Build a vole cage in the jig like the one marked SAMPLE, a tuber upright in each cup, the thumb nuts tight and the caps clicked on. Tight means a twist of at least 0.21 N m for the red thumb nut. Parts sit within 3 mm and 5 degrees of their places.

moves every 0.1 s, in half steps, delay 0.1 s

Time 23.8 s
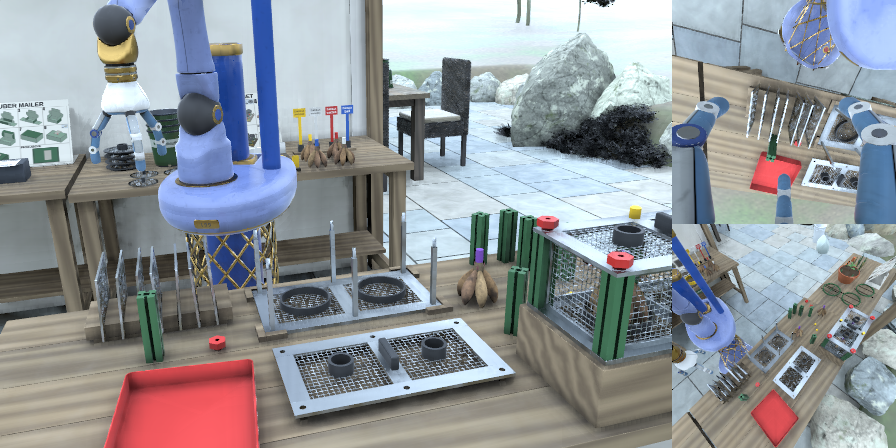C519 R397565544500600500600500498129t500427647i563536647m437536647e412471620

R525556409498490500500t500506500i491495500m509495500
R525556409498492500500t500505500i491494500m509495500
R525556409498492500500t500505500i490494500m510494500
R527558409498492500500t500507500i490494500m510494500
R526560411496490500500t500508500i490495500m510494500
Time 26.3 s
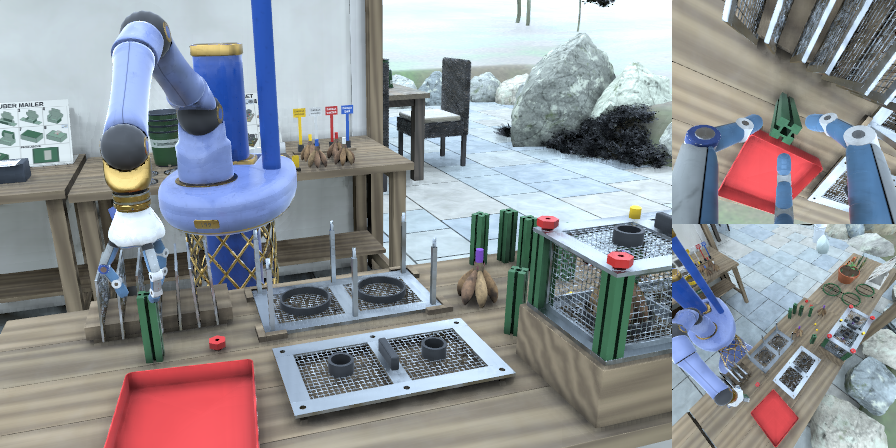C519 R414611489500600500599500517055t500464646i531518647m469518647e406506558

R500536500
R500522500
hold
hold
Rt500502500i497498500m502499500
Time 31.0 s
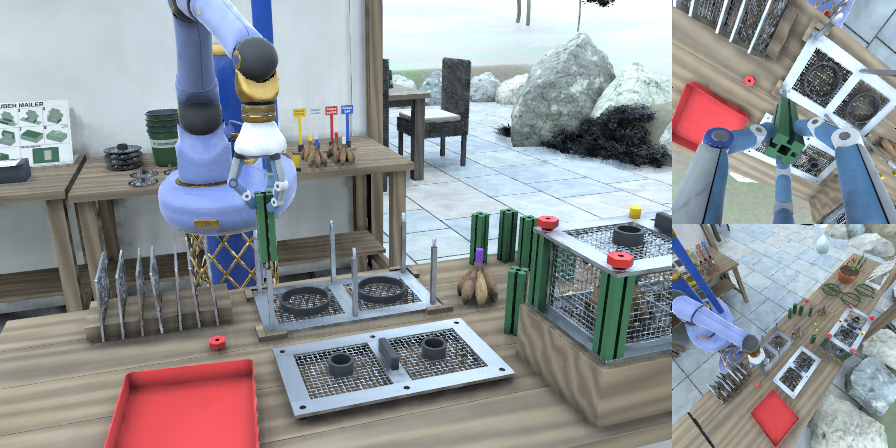C519 R466579511499600500596501527026t500481644i520510645m480510645e427488577

R500528500
R500526500t500515493i469489481
R500516500
hold
Rt500514493
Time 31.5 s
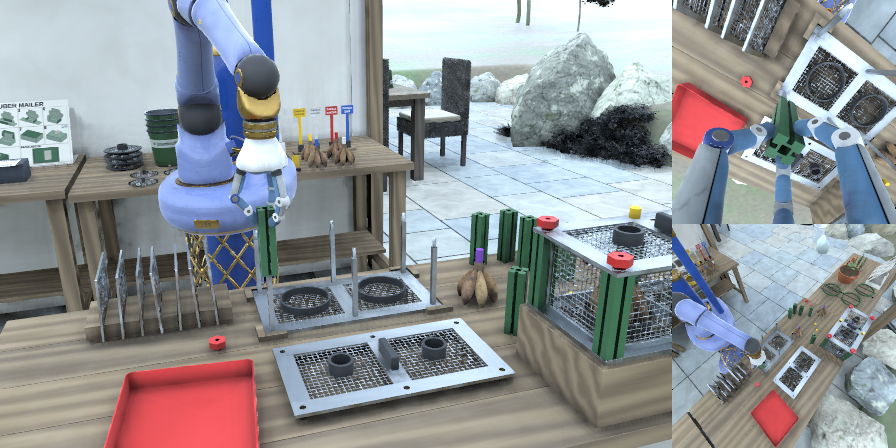C519 R466586511499600500596501527026t500481644i520510645m480510645e427490574

Ri469490482m530489482
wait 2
R500528500
R500560500
R500588498t500513494m530490483
R500598500
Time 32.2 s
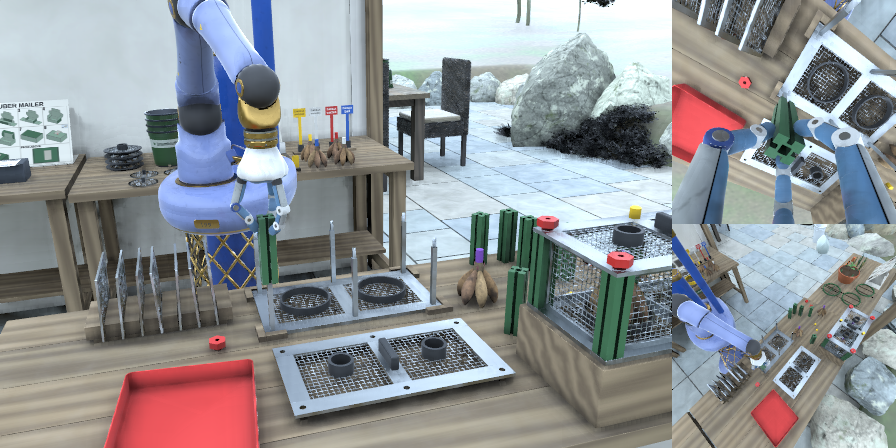C519 R466592511499600500596501527026t500481644i519510645m480510645e428492572

R500590500
R502574500
R502554500t500512495i470491483
R502540500e515516491
R502520500e512506499
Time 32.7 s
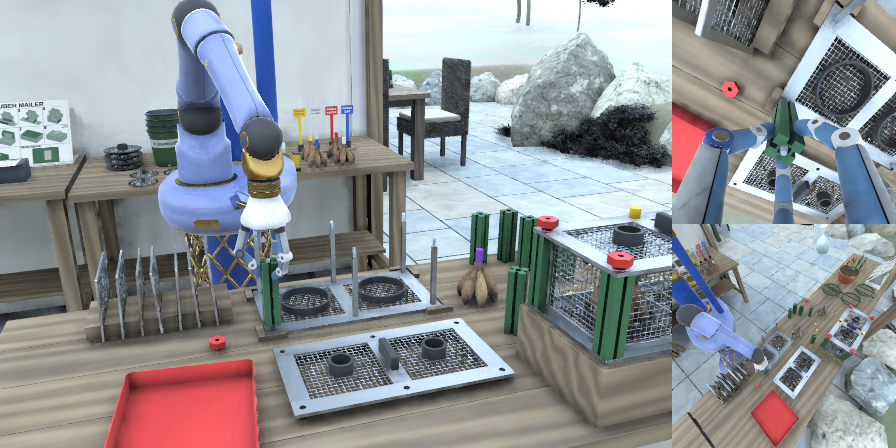C519 R466613511499600500596501527026t500481644i520510645m480510645e431501565

Rt500509496i477493488m521491489e504500502
Rt500503499i492498497m508498497
Rt500499500i501500500m500501500
Rt500499500i501501500m499501500
Rt500498500i501501500m499501500
Rt500498500i501502500m499501500
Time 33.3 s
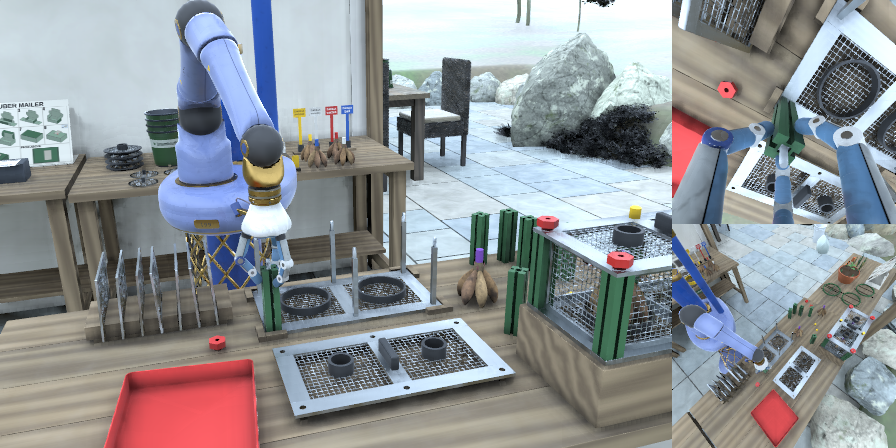C519 R466615511499600500596501527030t500479645i522510646m478511645e432502564

Rt500494500i504504500m495504500
R500500500t500490501i507506501m493506501
Rm494505501
Ri503503501m497503501
Rt500498501i501501500
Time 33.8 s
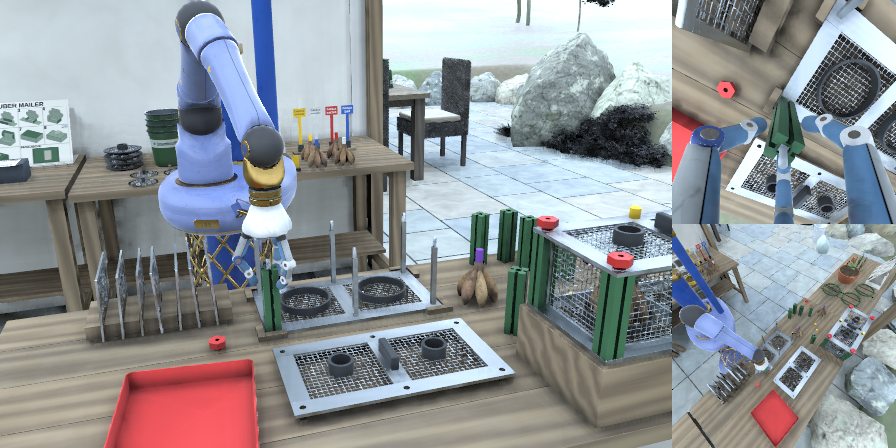C519 R466616511499600500596501527048t500469646i528516647m472516646e432502564

Rt500499501
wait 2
R500474500
R500446500
R498422502
R500412500
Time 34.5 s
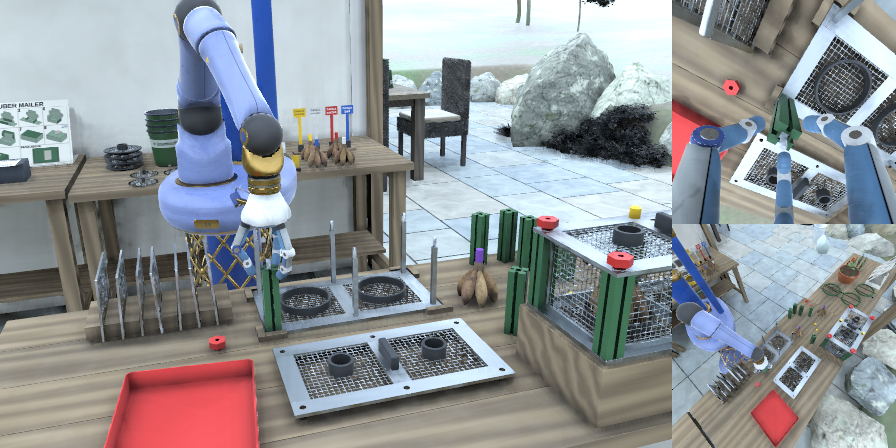C519 R466608511500600500596500527049t500467647i528516647m472517647e431499566

R500420500
R500440500
R500468500
hold
R500498500
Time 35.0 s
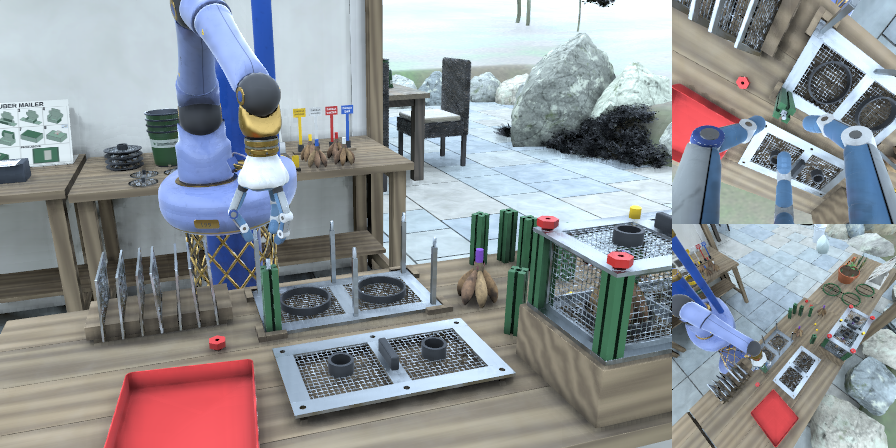C519 R466593511500600500596501527049t500467647i528516647m472517647e429492572

hold
hold
B500502501
B500506502
B499511504
B499516506
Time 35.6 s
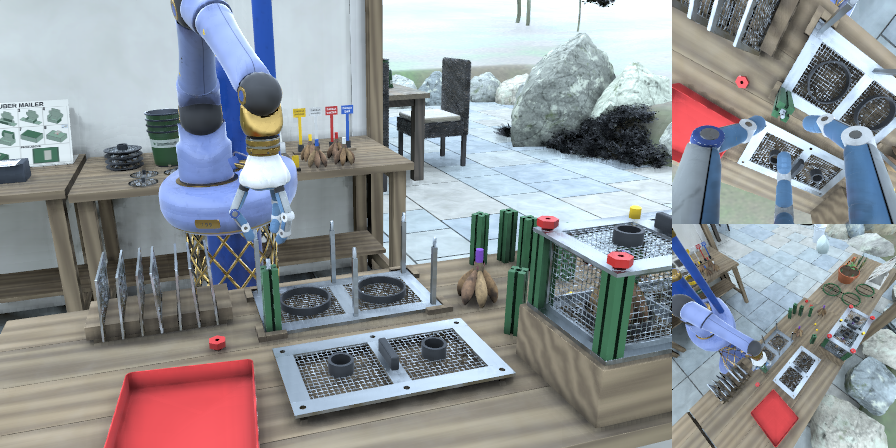C519 R467593511500600500596500527049t500467647i528516647m472517647e430492572

B499521508
B499525510
B499529511
B498533512
B498537514
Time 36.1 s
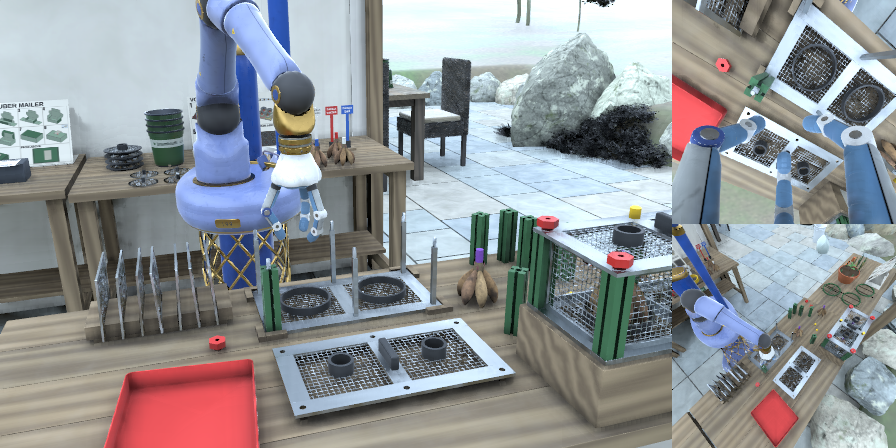C519 R483593513499600500595501530049t500467647i528516647m472517647e444492573

B498541516
B498543516
B497546517
B497549518
B497551519
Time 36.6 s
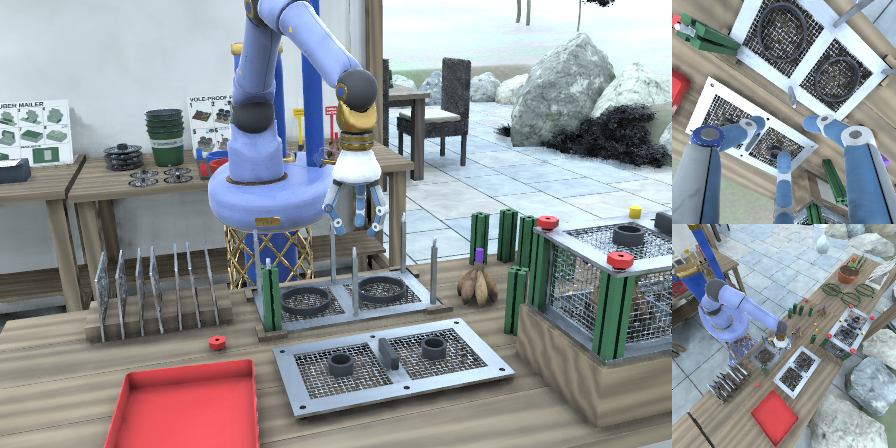C519 R512593517499600500593501536049t500467647i528516647m472517647e469492575

B497552520
B497553520
B497554520
B497554520
B496554521
